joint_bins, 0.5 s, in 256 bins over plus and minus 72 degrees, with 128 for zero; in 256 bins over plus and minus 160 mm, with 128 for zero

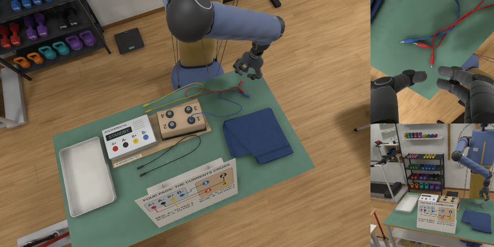R joints 89 -8 -124 107 -58 -10 -27, 471 194 72, -1 0 -100, -65 -76 1, 21, tips 0 -23 159, 15 21 160, -15 21 160. Torso joints 926. Base. Camera 1032 -166 1047, -30 0 -95, 9 100 -3

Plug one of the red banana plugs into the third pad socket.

123 131 122 121 133 126 119 34 128 128 128 128 128 128 128 128 128 132 128 128 128
